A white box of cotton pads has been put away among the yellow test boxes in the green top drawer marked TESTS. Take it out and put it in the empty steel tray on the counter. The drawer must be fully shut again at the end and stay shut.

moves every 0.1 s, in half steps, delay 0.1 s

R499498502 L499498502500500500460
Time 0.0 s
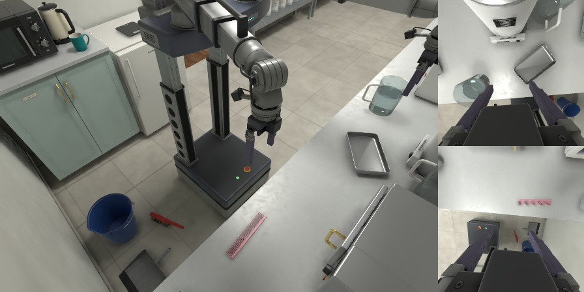C548 R526636365500600500428500430080e516573388 L661636430500600500428500431080e644573448

R492498504 L491498498497504500460
R478498508 L478498492496510499460
R456498516 L456496485491518498500
R431498524 L432496479485526496461
R414498530 L418494475481532495500
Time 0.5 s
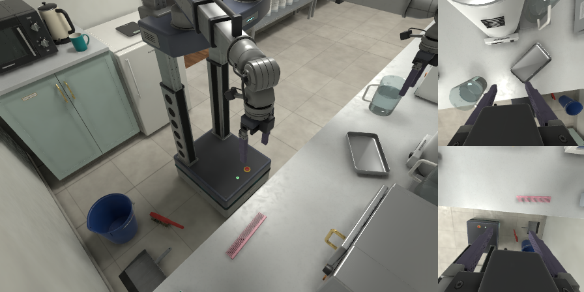C548 R520636367500600500428500430080e513573390 L656636427500600496422498437058e640573448

R405498531 L413492471482536493500
R404498533 L414492469482536493500
R404498533 L413492468481536492500
R405498531 L414490469482534491500
R402498532 L413488471480536489500
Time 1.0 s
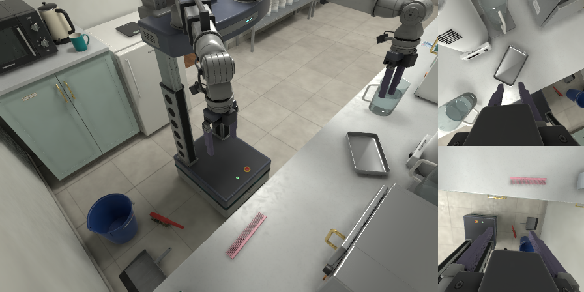C548 R497636374501600500428500430080e494573398 L634635420503598480407495464032e620573452

R404498533 L413486471482534488500
R404498533 L415486472482534488500
R405498531 L413484471483534486500
R405498531 L415484472483534486500
R405498531 L415482472483534483500
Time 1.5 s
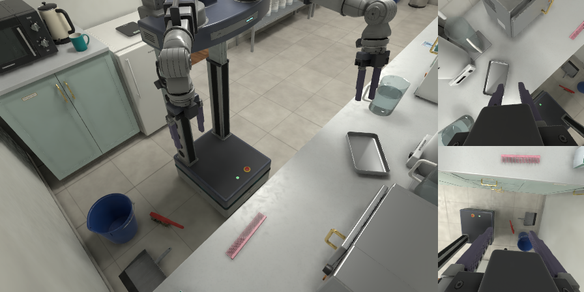C548 R473636382501600500428500430080e474573406 L613632413505593464400503493032e599573456

R404498533 L415480472483534483500
R404498533 L413478474481532482500
R404498533 L413478474484532482500
R405498531 L412478475484532479500
R405498531 L415476475484530479500
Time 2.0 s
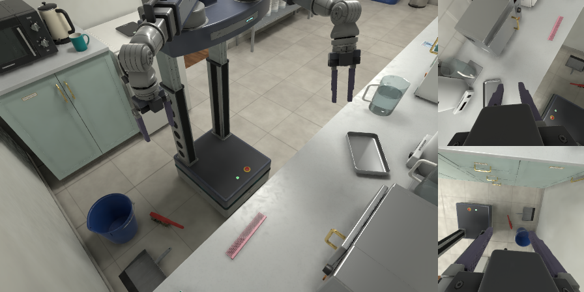C548 R449636390501600500428500430080e456573414 L591628406507586450404519519032e579573460

R405498531 L414474476484530479500
R407498533 L415474478484528479500
R407498533 L415472478483528476500
R407498533 L415472478483528476500
R405498531 L414470479485528475500
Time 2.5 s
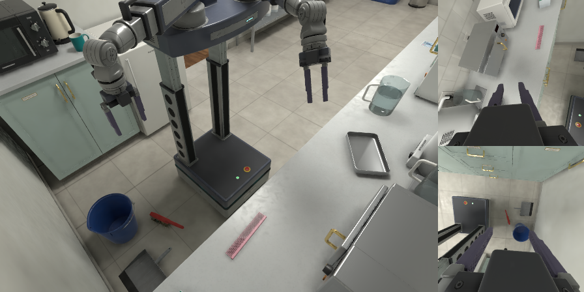C548 R426636398501600500428500430080e437573420 L570622400509577437417541538032e560573463

R406498530 L415470480483526473500
R405498531 L413468481484526472500
R408498531 L414468482484526472500
R414496530 L419468483486524473500
R425496526 L424468485487520474500
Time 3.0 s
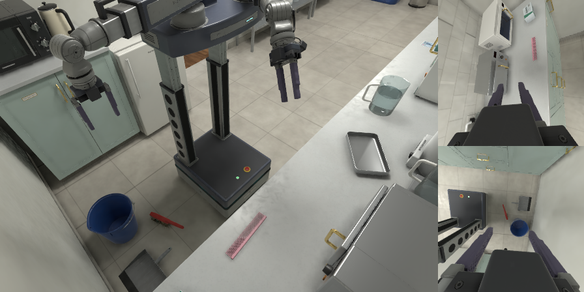C548 R402636405501600500428500430080e418574425 L548615395510565425439564547032e541574467

R442496520 L439474489489516478500
R460498514 L458480494491512485500
R480498509 L480488496495506493500
L494494501497502497500
hold
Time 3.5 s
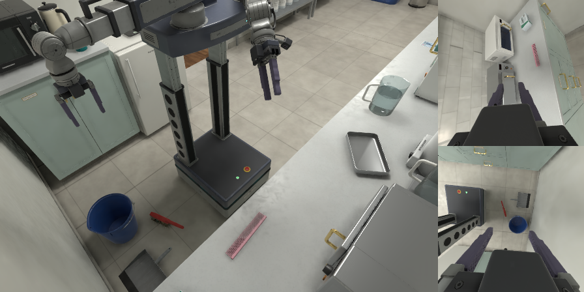C548 R390636409500600500428500430080e407573428 L536610393511558419454575548032e530573468

hold
L503500500
hold
R503502500 L503502500
R503508500 L503508503
R502516501e497518500 L503516503e500518500
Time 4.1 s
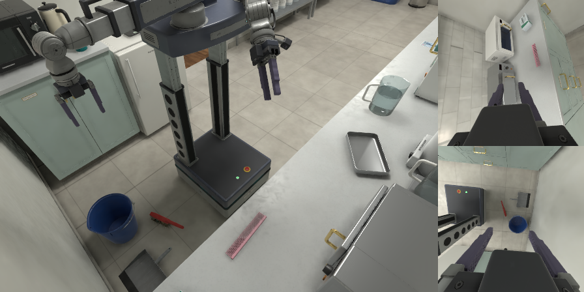C548 R390636409500600500428500430080e407574428 L536610393511558419454575548032e530574468

R502522501e499524502 L503524503e500524500
R503530503e499532502 L503532500e501532498
R504536501e500540500 L503538500e501540498
R504544501e500544500 L503546500e501544498
R502548501e498546499 L503550503e501546498
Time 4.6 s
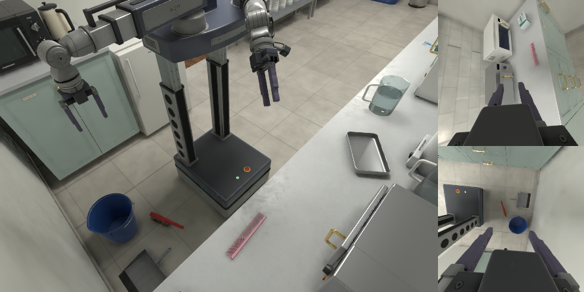C548 R390643409500600500428500430080e407580428 L536617393511558419454575547032e530580468

R502556501e497550500 L503558503e501550496
R502558501e497548500 L503560503e501548496
R503558500e498548499 L503558500e501548496
R502558501e500548500 L503556500e500548497
R502560501e500548500 L502554501e500548497
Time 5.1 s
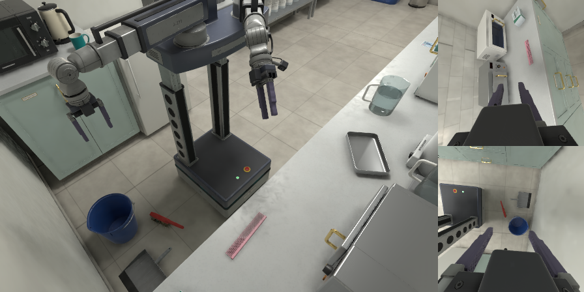C548 R390655409500600500428500430080e407593428 L536630393511559420454574549032e530593468

R502558501e499548502 L503554503e500548500
R504560501e500548500 L502554501e501548498
R504560501e500548500 L503554500e501548498
R503560503e500548500 L502554501e501548498
R502560501e497548500 L503554503e501548498
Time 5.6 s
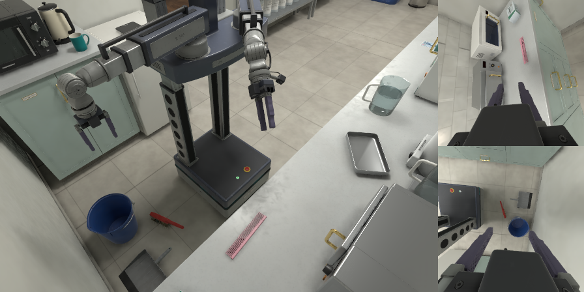C548 R391668409500600500428500430080e407605428 L536642393511560420454574549032e530605467

R502560501e498548499 L503554503e501548498
R503560500e498548499 L503556500e500548497
R503558500e498548499 L503552500e501548498
R502560501e498548499 L502554501e500548500
R502560501e497548500 L503554503e500548500
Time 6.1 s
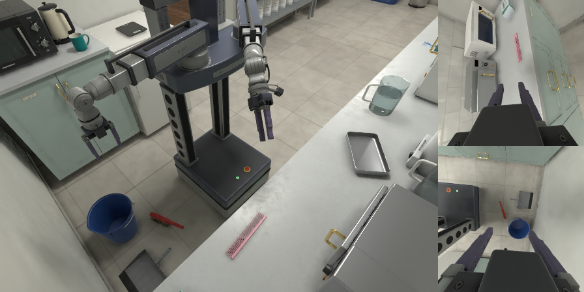C548 R391680409500600500428500430080e407618428 L536655392511560420454574549032e530618467

R502560501e499548502 L502554501e501548498
R502558501e500550500 L502552501e500550500
R502558501e500550500 L502552501e500550500
R502558501e500548500 L502554501e501548498
R503558500e500548500 L503554500e501548498
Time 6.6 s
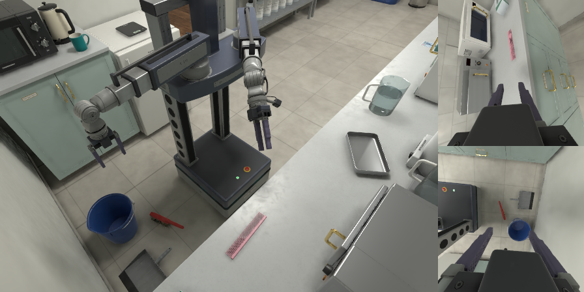C548 R390692409500600500428500430080e407630428 L536666393511559420454574549032e530630468

R503558500e500548500 L503554500e501548498
R503558500e500548500 L503552503e500548500
R502560501e499548502 L503554503e501548498
R502558501e499548502 L502554501e501548498
R502560501e499548502 L503554500e500548497
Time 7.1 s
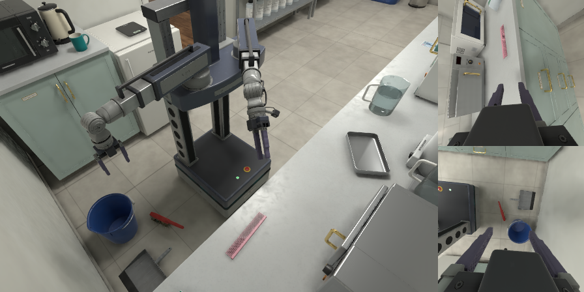C548 R390705409500600500428500430080e407643428 L536680393511559420454574549032e530643468

R502558501e500548500 L502554501e501548498
R502558501e500548500 L502554501e500548500
R502560501e500548500 L502554501e501548498
R502558501e500548500 L502552501e501548498
R502558501e500548500 L503552500e501548498
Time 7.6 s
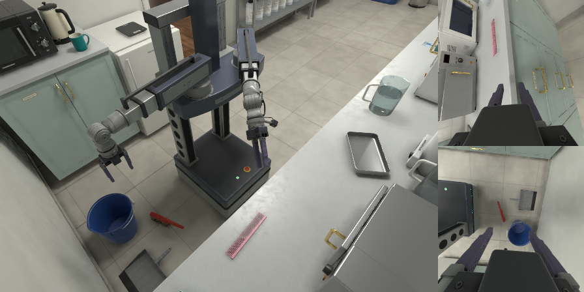C548 R390718409500600500428500430080e407655428 L536692393511559420454574549032e530655468

R503558500e500548500 L503552500e501548498
R503556500e500548500 L502552501e500548500
R503552500e500550500 L502548501e500550503
R502544501e499546502 L502538501e501546506
R502534501e499536502 L502530501e500536503
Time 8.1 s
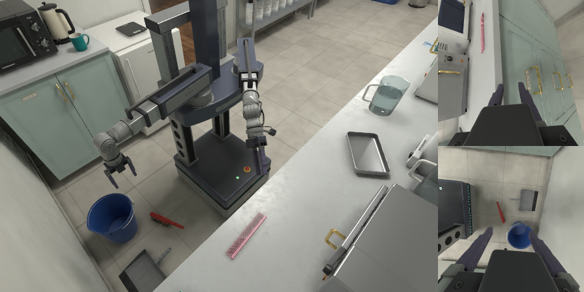C548 R390730409500600500428500430080e407668428 L536705393511559420454574548032e530668468

R502520501e499524502 L502522501e502524501
R502510501e500514500 L502512501e501514498
L503506500
hold
hold
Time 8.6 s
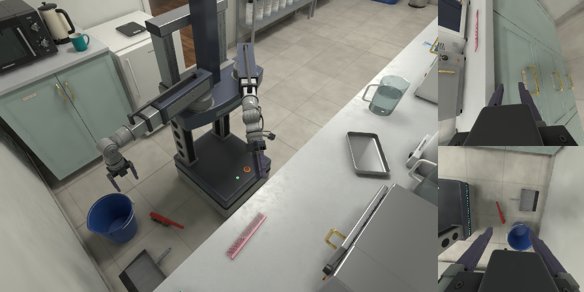C548 R390736409500600500428500430080e407673428 L536710393511558419454575547032e530673468

hold
R502500501 L503502503
R502510501e500514500 L503512503e502514501
R502526501e500528500 L502528501e500528500
R503542500e500542500 L500544500e500542497
R503556500e500548500 L500556500e501548496
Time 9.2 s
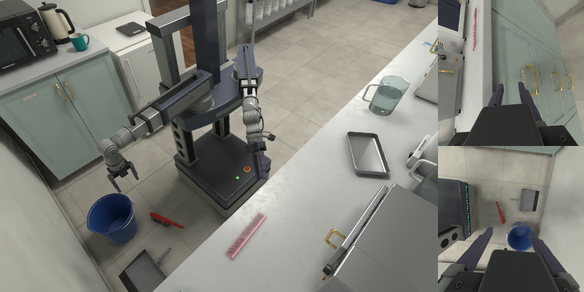C548 R390739409500600500428500430080e407676428 L536712393511558419454575548032e530676468

R503560500e500550500 L502562501e502550494
R502560501e499550502 L502558501e501550496
R502560501e499548502 L502556501e501548498
R502558501e497548500 L502552501e501548498
R502558501e498548499 L503552500e501548498
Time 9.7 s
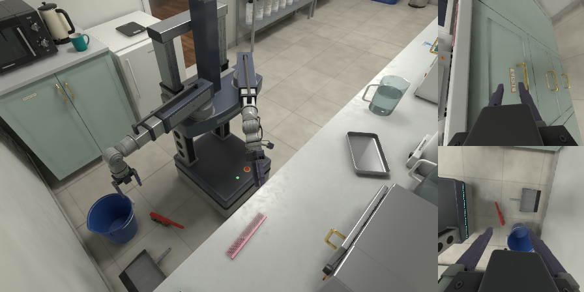C548 R391750409500600500428500430080e407688428 L536724393511559420454574549032e530688468

R502550501e498548499 L503544500e500548503
R502534501e498538499 L502530501e499538504
hold
L502500501
hold
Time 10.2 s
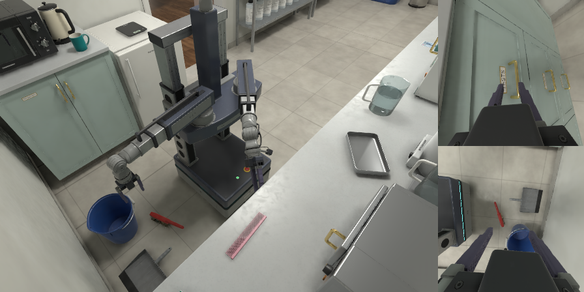C548 R391761409500600500428500430080e407698428 L536735393511558419454575547032e530698468

hold
R500498500
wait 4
L504508495505500504500
L506518492511498506500
R503498500 L510528485517494508500
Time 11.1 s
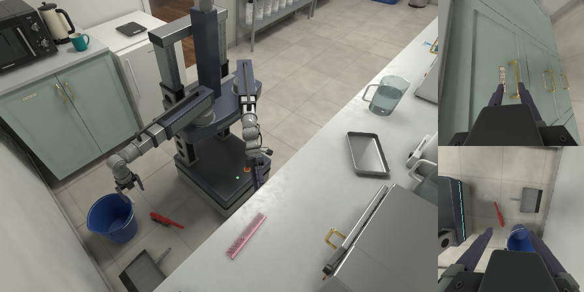C548 R390761409500600500428500430080e407698428 L536736392510560420453573549032e530698468

L509534482520492511500
L508536481521492512500
L505534481522494510500
L504530483519496508500
L504524485516496505500
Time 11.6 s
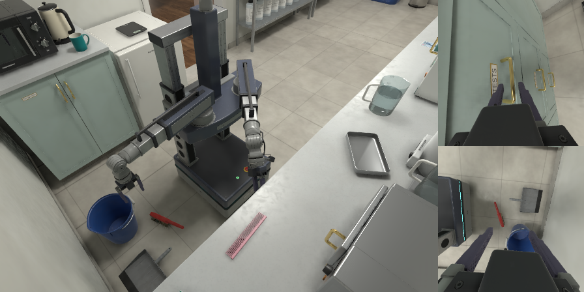C548 R391761409500600500428500430080e407698428 L538744388509573432444560557032e532698456

L503520490513496506500
L503516490513496506500
L503514493510496503500
L502510494507498503500
L503506497
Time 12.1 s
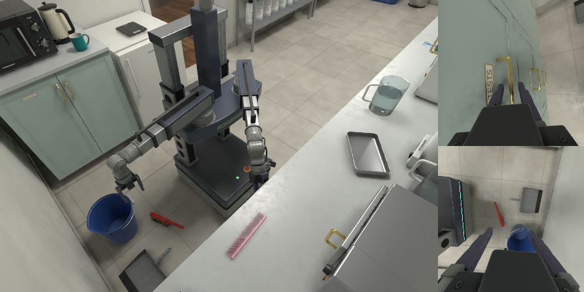C548 R391761409500600500428500430080e407698428 L538748385508580441440552561032e533698447

L503502497502500501468
hold
hold
hold
hold
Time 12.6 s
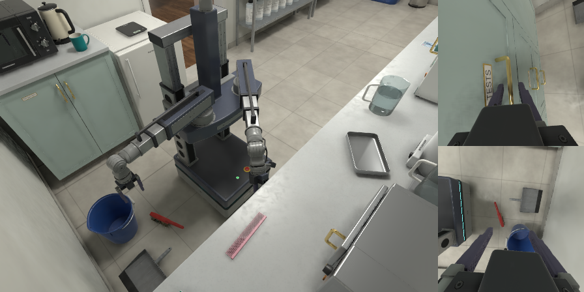C548 R391761409500600500428500430080e407698428 L538749385508581442440550562028e533698446

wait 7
L502498504
hold
hold
L494498511
L484498523
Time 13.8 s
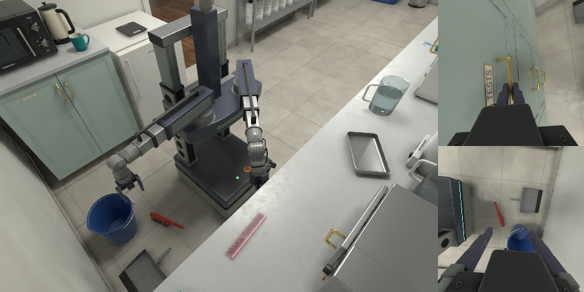C548 R391761409500600500428500430080e407698428 L538749384508581442440550562010e533698446

L463498542
L448498558
L431498576
L423498582
L418498588
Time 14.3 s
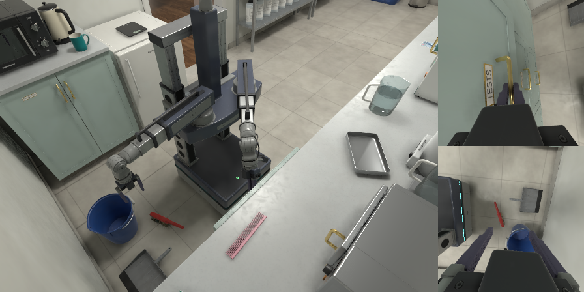C548 R391761409500600500428500430080e407698428 L529749394508581442440550562010e526698455

L418498588
L417498587
L418498585
L418498585
L421498582
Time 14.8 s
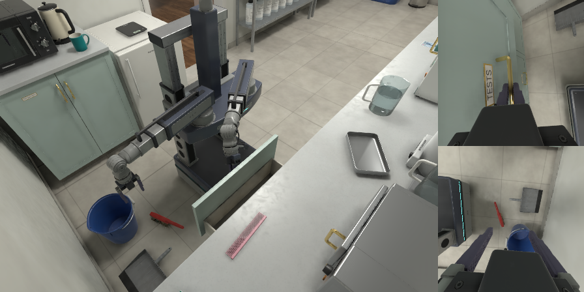C548 R391761409500600500428500430080e407698428 L509749415509581442439551562010e510698475

L427498577
L436498566
L454498548
L470498530
L487500513
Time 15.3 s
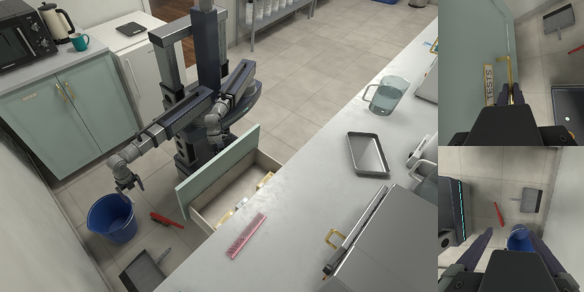C548 R391761409500600500428500430080e407698428 L492749432509581442440550562010e498698491

L495500506
hold
hold
L495500506
L491500511500502503500
L486500514
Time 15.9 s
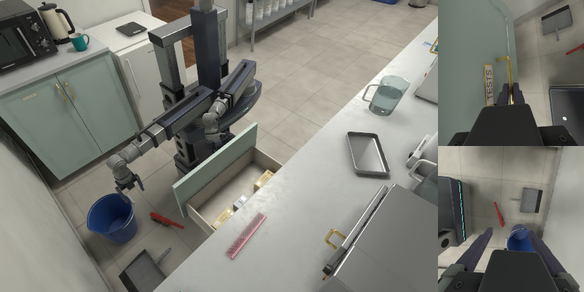C548 R391761409500600500428500430080e407698428 L490749434508581442440551562010e497698493

L487500513501502506500
hold
L497498503500502503500
hold
hold
hold
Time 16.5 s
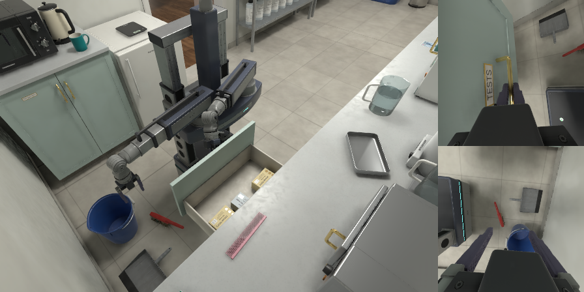C548 R391761409500600500428500430080e407698428 L488749436506581441439549562010e496698495

L500498500502500501526
hold
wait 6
L503498500
hold
hold
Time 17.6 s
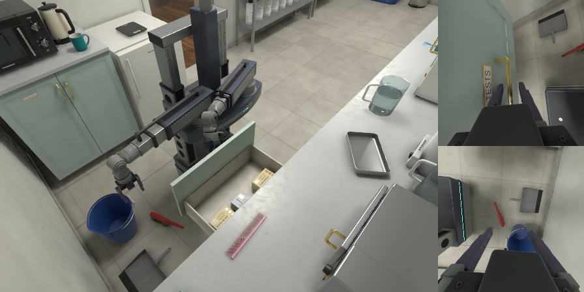C548 R390761409500600500428500430080e407698428 L487749437506581442439549562035e496698495

hold
L500500503502500501500
L492506509506500505500
L490508512508500506500
hold
hold
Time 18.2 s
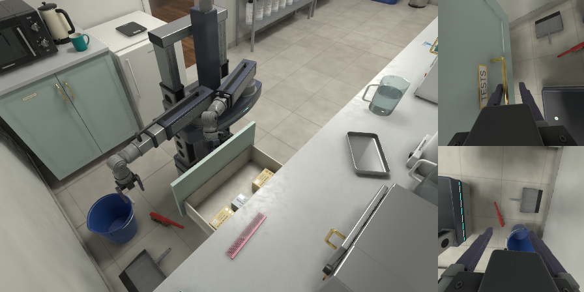C548 R391761409500600500428500430080e407698428 L486750438503583445438545564036e496698495

hold
R502494501 L502496501
R502484501e497486500 L502486501e500486500
R502470501e497472500 L502472501e500472500
R502454501e498460499 L502456501e500460503
R500442500e498454499 L502444501e499454504
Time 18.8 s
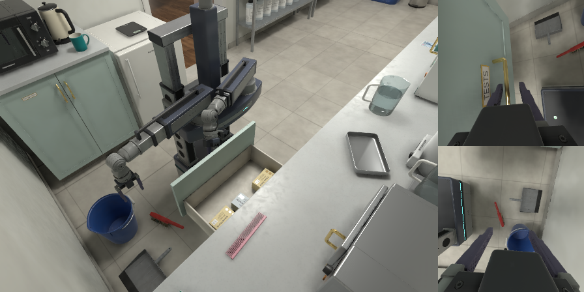C548 R391758409500600500428500430080e407696428 L486747438503583445438545564036e496696495

R500436500e498450499 L503436500e499450507
R501434498e498450499 L503438500e501450506
R503434500e500450500 L501440498e500450503
R503434500e500452500 L500440500e499452502
R502438501e500452500 L500444500e500452500
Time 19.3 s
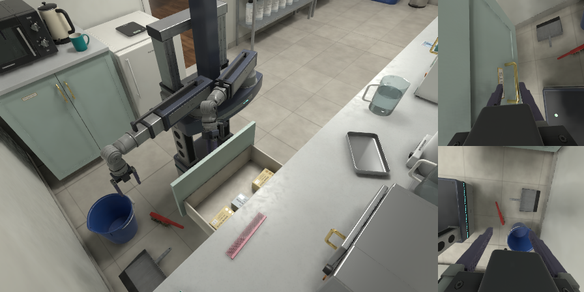C548 R390745409500600500428500430080e407683428 L486734438503582443438546563036e496683496

R502434501e499452502 L502442501e500452503
R502436501e499452502 L503442500e502452501
R503436500e498452499 L503442500e502452501
R503438500e498452499 L503444500e500452500
R503444500e498452499 L503450500e501452496
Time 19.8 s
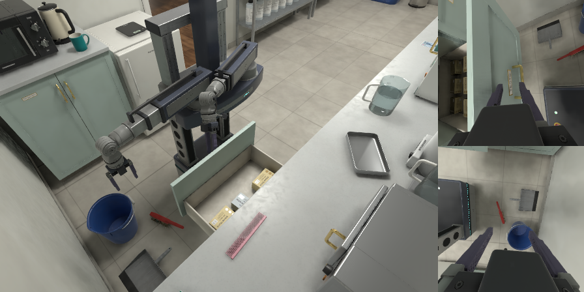C548 R391733409500600500428500430080e407671428 L486721438503582443438546563036e496671496

R502456501e498460499 L502462501e501460493
L502480501
hold
hold
hold
